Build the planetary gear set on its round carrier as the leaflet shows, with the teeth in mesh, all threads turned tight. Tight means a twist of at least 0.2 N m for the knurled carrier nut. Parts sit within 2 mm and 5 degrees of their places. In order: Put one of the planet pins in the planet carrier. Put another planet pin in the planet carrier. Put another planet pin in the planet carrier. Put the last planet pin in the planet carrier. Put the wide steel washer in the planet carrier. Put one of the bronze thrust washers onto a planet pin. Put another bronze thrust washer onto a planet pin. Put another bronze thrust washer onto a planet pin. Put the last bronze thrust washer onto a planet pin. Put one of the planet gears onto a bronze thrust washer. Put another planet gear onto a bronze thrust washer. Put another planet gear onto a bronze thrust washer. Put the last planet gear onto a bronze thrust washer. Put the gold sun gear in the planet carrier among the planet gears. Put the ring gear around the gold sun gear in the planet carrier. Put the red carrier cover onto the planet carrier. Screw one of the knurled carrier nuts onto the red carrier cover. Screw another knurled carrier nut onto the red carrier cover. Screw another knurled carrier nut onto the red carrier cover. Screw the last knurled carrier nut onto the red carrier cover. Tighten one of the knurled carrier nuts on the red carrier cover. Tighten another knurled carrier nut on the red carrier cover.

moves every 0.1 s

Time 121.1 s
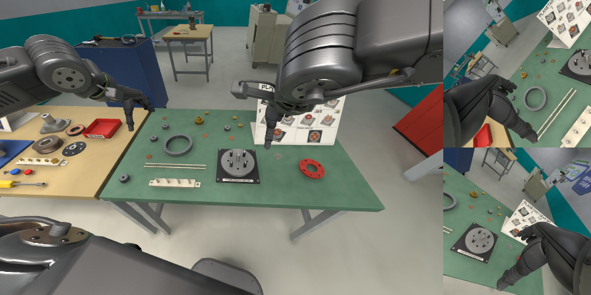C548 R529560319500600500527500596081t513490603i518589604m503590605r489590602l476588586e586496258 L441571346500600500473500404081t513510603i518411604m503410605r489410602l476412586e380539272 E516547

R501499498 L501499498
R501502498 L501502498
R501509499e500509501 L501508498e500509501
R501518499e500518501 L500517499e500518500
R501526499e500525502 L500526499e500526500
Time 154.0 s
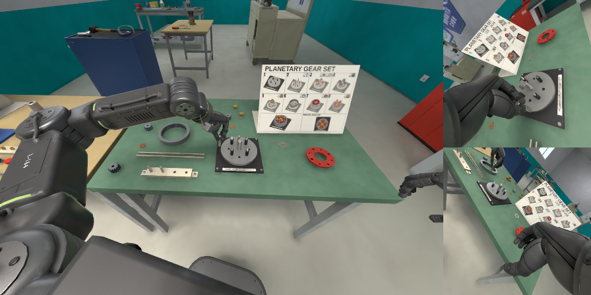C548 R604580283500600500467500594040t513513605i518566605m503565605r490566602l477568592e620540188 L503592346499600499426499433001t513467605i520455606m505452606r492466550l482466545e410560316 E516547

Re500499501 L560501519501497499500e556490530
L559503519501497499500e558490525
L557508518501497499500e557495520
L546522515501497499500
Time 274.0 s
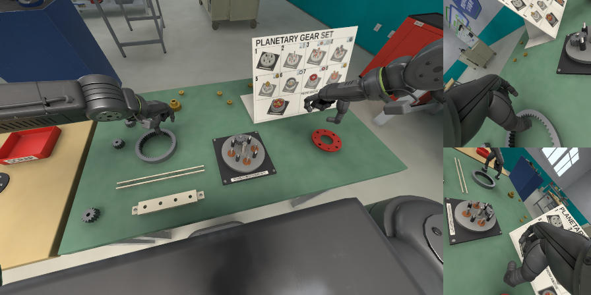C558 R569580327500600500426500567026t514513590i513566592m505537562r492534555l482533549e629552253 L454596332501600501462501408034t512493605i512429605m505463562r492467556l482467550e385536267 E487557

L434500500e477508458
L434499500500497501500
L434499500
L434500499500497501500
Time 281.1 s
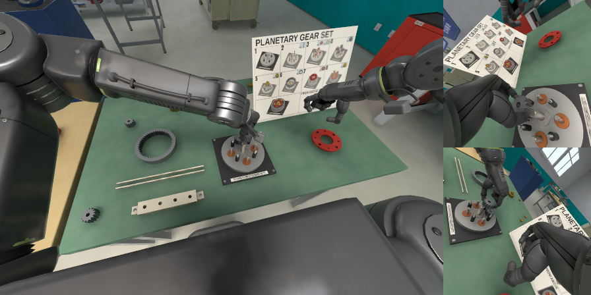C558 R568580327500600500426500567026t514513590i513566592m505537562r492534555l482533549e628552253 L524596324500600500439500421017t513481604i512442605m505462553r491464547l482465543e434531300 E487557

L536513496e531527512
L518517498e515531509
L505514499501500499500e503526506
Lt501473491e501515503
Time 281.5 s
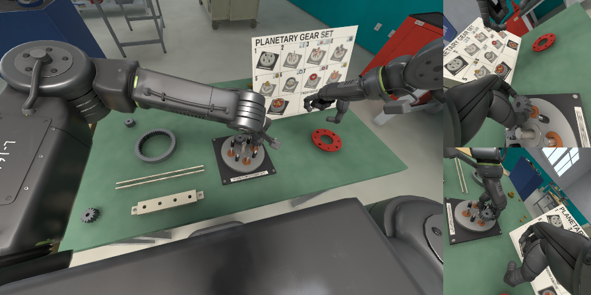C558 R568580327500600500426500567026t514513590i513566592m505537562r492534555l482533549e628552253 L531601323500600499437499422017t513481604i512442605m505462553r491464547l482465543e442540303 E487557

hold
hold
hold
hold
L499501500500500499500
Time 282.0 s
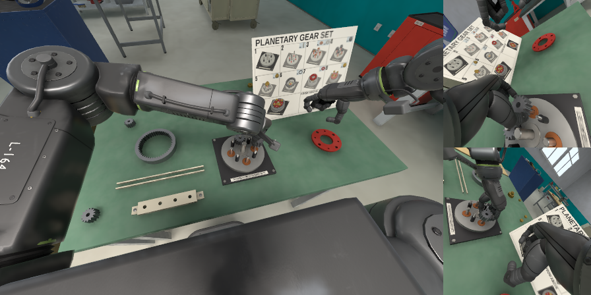C558 R568580327500600500426500567026t514513590i513566592m505537562r492534555l482533549e628552253 L531601323500600500438500422017t512481604i512442605m505462553r491464547l482465543e441542303 E487557

L499503500
L499505500
L499506500
L499506499
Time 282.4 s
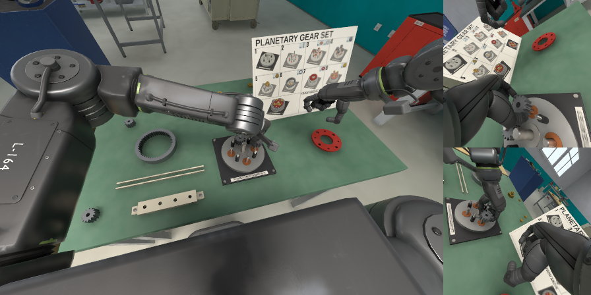C558 R568580327500600500426500567026t514513590i513566592m505537562r492534555l482533549e628552253 L531603323501600500437500422017t512481604i512442605m505462553r491464547l482465543e441543303 E487557

L499505499
L499505499
L499505499e499509501
L499505498e499513501
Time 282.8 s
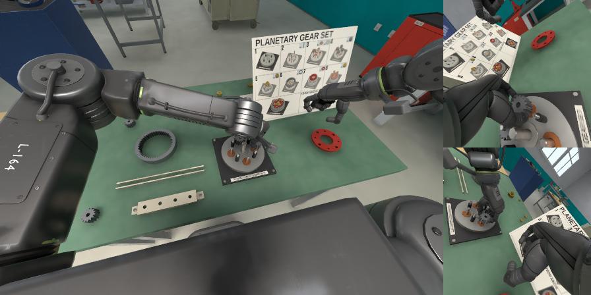C558 R568580327500600500426500567026t514513590i513566592m505537562r492534555l482533549e628552253 L531606324501600500437500422017t512481604i512442605m505462553r491464547l482465543e441545304 E487557

L499505499e497514501
L499506499e499512501
L500506499
L500506498
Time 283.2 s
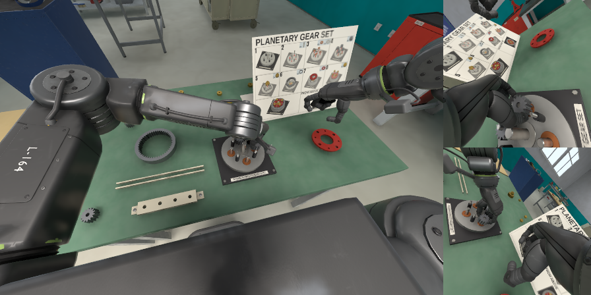C558 R568579327500600500426500567026t514513590i513566592m505537562r492534555l482533549e628552253 L531608323501600500437500422017t512481604i512442605m505462553r491464547l482465543e441549304 E487557

L499505499
L499505499
L499505499
hold
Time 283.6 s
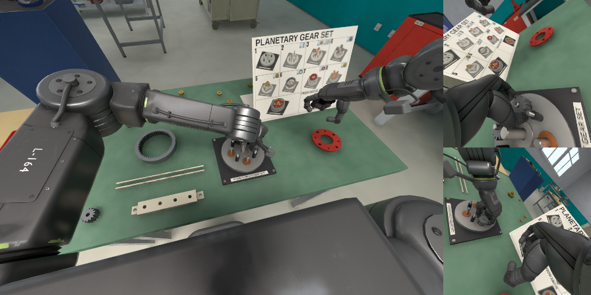C558 R568579327500600500426500567026t514513590i513566592m505537562r492534555l482533549e628552253 L531610323501600500438500422017t512481604i513442605m505462553r491464547l482465543e441550304 E487557

hold
hold
L499500499t502479494i503520493
Lt500493499i501507499
Lt500501500i500499500
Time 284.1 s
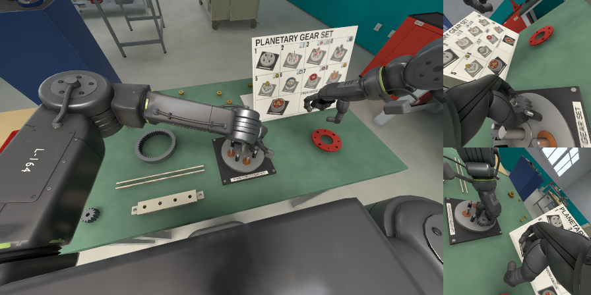C558 R568579327500600500426500567026t514513590i513566592m505537562r492534555l482533549e628552253 L531611323501600500437500422017t512482604i512441605m505462553r491464547l482465543e441551304 E487557

Lt500501500i500499500
Lt500501500i500498500
Lt500501500i500499500
Lt500505500i500495500m500500501r500501501l500500501
Lt500506500i500493500m500501505l501502502
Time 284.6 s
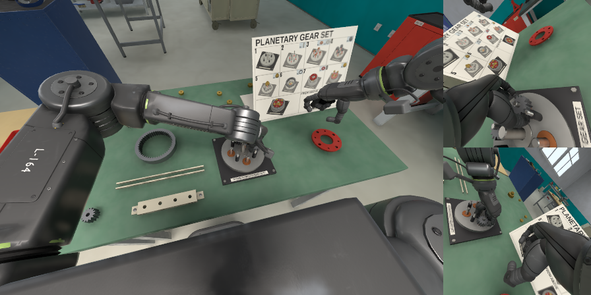C558 R568579327500600500426500567026t514513590i513566592m505537562r492534555l482533549e628552253 L531611324501600500437500422025t512487605i512436605m505462553r491464547l482465543e441551304 E487557

Lt500504500m500502506r500502505l500501504
Lt500501500i500499500m500501506r500501503l500501503
Lm500500505r500501506
Ll500500501
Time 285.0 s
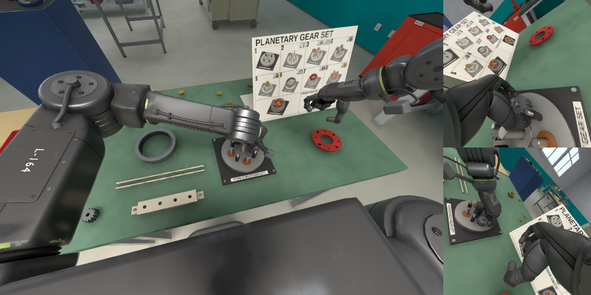C558 R568579327500600500426500567026t514513590i513566592m505537562r492534555l482533549e628552253 L531611324501600500438500422028t512489604i512433605m505464561r491466552l481467547e441551304 E487557

Lt500499500l501500501
Lr500500502l501500501
Ll501500501
Ll500500501
L500497499l500500501
L500489499l500500501
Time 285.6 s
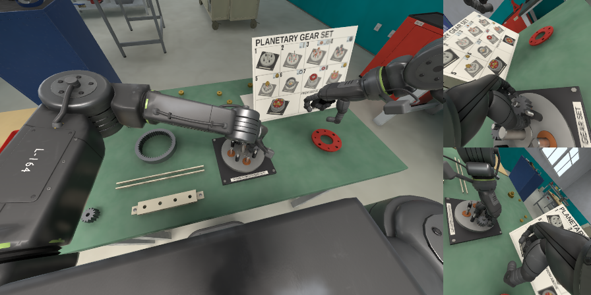C558 R568579327500600500426500567026t514513590i513566592m505537562r492534555l482533549e628552253 L531610324501600500438500422027t512488605i512433605m505463562r491466555l482467548e441551304 E487557

L500480499l500500501
L499471499
L496467499t500503500i500497500
L482470503t500505500i500495500l501500501e481480495
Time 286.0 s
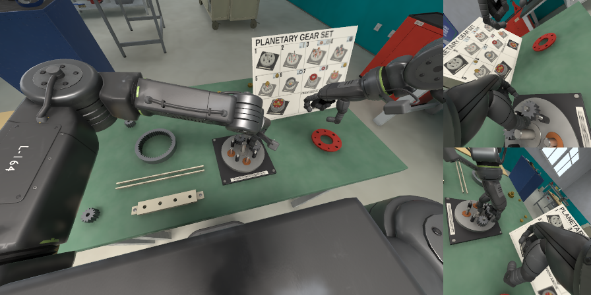C558 R568579327500600500426500567026t514513590i513566592m505537562r492534555l482533549e628552253 L530600324501600500437500422029t512489605i512432605m505463562r491466555l482467549e440546304 E487557

L465476508
L449486514500499500500
L440493516
L436498517500498501500
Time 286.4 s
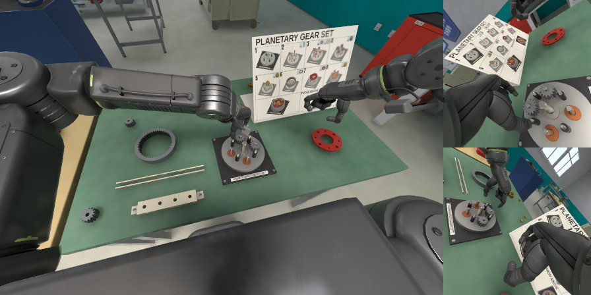C558 R568579327500600500426500567026t514513590i513566592m505537562r492534555l482533549e629552254 L513595329501600500438501421034t512493605i512429605m505463562r491466556l482467550e426542300 E487557

L435499517e448500478
L435500518500498501500e451498475
L435500518500498500500
L435500518500498500500
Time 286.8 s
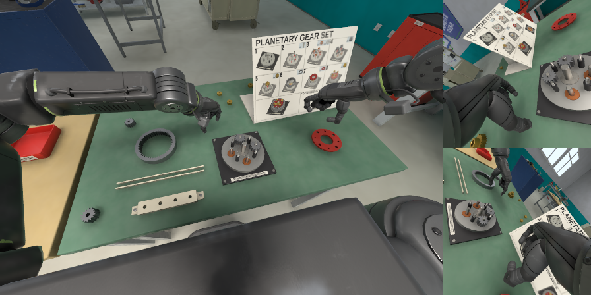C558 R568580327500600500426500567026t514513590i513566592m505537562r492534555l482533549e629552253 L490596335501600500440501420034t512493604i512429605m505463562r491466556l482467550e407543291 E487557

L435500517500498500500
L435500517500498501500
L435499518500498501500
L435499518e473504472
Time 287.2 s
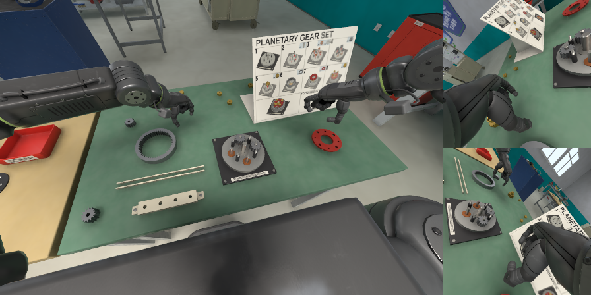C558 R569580327500600500426500567026t514513590i513566592m505537562r492534555l482533549e629552253 L468596342500600500442501419034t512493604i512429605m505463562r491466556l482467550e394545281 E487557

L435499518500498500500e477502473
L435500517500498500500
L435499517500498500500
L435499518500498501500
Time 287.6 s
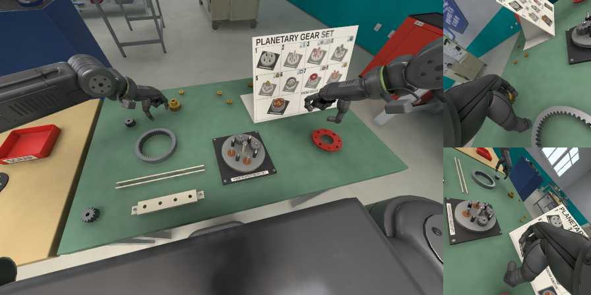C558 R569579327500600500426500567026t514513590i513566592m505537562r492534555l482533549e629552253 L445595349501600500443501418034t512493604i512429605m505463562r491466556l482467550e386546271 E487557

L435499518500498501500
L435500518500498501500
L436501517500498500500
L436505517e498508498
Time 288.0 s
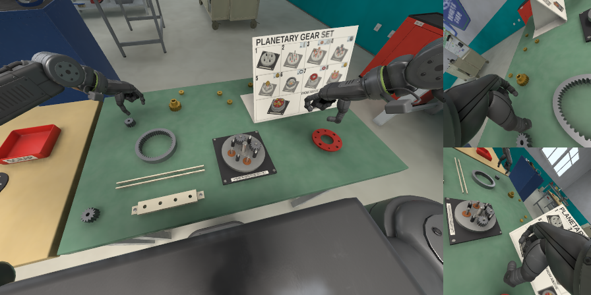C558 R569579327500600500426500567026t514513590i513566592m505537562r492534555l482533549e629552253 L422596355501600500445500416034t512493604i512429605m505463562r491466556l482467550e383550267 E487557

L440513516500498500500e501509503
L452528513e502513505
L467541508e504518507
L483542504
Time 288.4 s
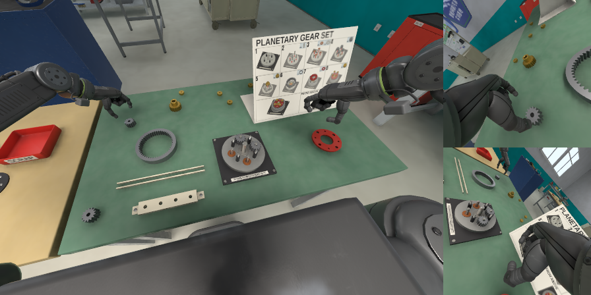C558 R569580327500600500426500567026t514513590i513566592m505537562r492534555l482533549e629552253 L406607360501600499446500416034t512493604i512429605m505463562r491466556l482467550e384555268 E487557

L493534501
L499521499
hold
hold
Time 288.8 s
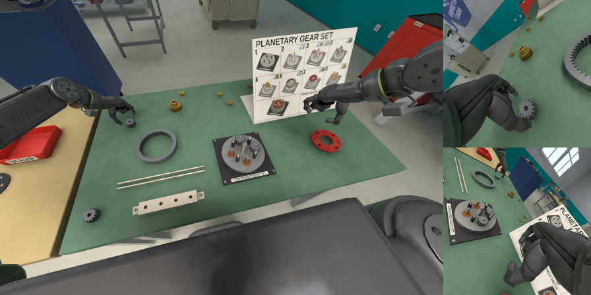C558 R569580327500600500426500567026t514513590i513566592m505537562r492534555l482533549e629552253 L405614360501600500446500416034t512493604i512429605m505463562r491466556l482467550e384559269 E487557

L501500499
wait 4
L501499499
hold
hold
hold
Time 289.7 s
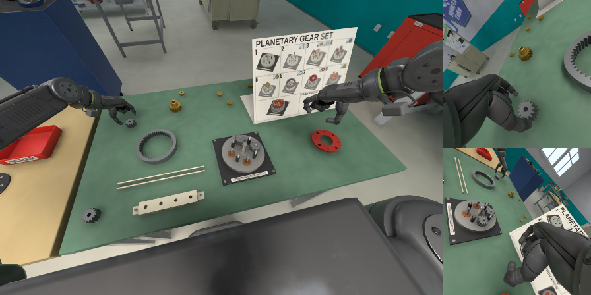C558 R569580327500600500426500567026t514513590i513566592m505537562r492534555l482533549e629552253 L405614360500600500446500416034t512493604i512429605m505463562r491466556l482467550e384559269 E487557

L499506499
L499512498501499501500
L499516498
L499515498
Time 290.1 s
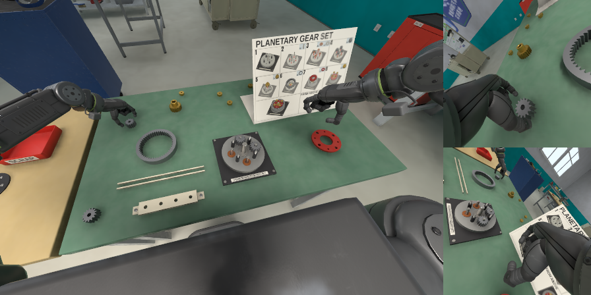C558 R569580327500600500426500567026t514513590i513566592m505537562r492534555l482533549e629552253 L405618360500600500447500415034t512493604i512429605m505463562r491466556l482467550e384561268 E487557

L500511498500500500500
hold
hold
Lt500497500i500503500
Lt500494500i500505500
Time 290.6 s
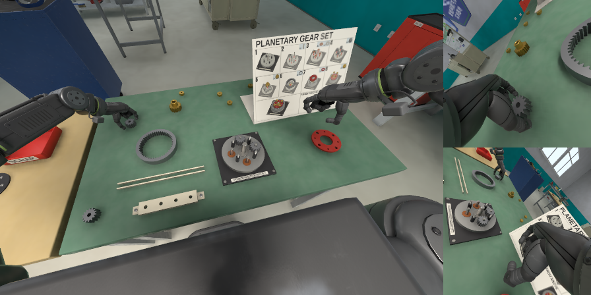C558 R569580327500600500426500567026t514513590i513566592m505537562r492534555l482533549e629552253 L405621360500600500447500415034t512493604i512429605m505463562r491466556l482467550e385562268 E487557

hold
Lt500495500i500505500
Lt500496500i500505500
Li500505500
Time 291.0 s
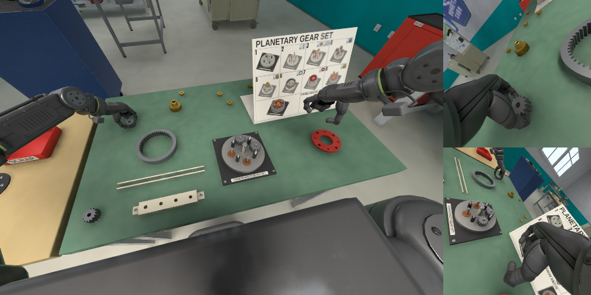C558 R569580327500600500426500567026t514513590i513566592m505537562r492534555l482533549e629552253 L405621360500600500447500415024t512486605i512435605m505463562r491466556l482467550e385562268 E487557

Lt500496500i500505500
Lt500496500i500505500
Lt500496500i500501500
Lt501494499i501507499
Lt502483496i503518495m500500498r500500498l500500498
Lt503473491i504528490m500500497
Lt503472490i504528489r500500497
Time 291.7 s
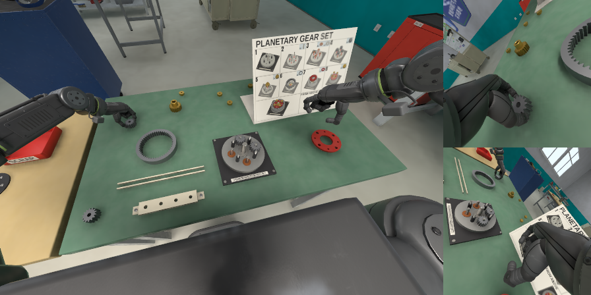C558 R569580327500600500426500567026t514513590i513566592m505537562r492534555l482533549e629552253 L405621359500600500447500415017t513482604i512441605m506463560r491466554l482467548e385562268 E487557

Lt502476493i504524492m500500497l501500498
Lt501486497i503515496m500500497r500500498
Lt501490498i498512497r500500498l501500498
Lm500500497r500500498l500500498
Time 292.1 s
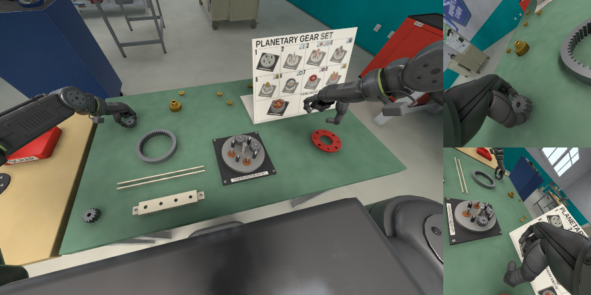C558 R569580327500600500426500567026t514513590i513566592m505537562r492534555l482533549e629552253 L405621359500600500447500415017t512482604i514441605m506463557r492467552l483467546e385562268 E487557

Lr500500498
L500498499t502488497m500500498r500500498l500500498
L500490499
L500479499m500499498r500499498l500499498
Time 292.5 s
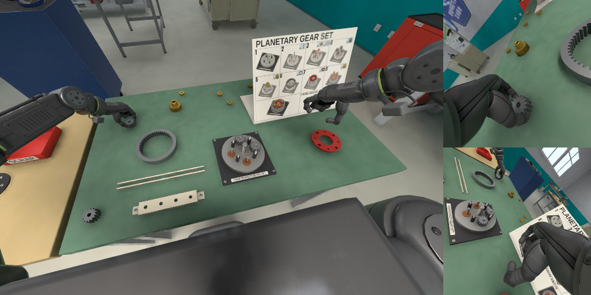C558 R569580327500600500426500567026t514513590i513566592m505537562r492534555l482533549e629552253 L405620359500600500447500415018t513482604i512441605m506463554r492467550l482467544e384562268 E487557

L501467499
L505458497
Re499500501 L515452493500501500500t500485496i502514496r500499499l500499499e496477495
L528452488t501482496i503517495
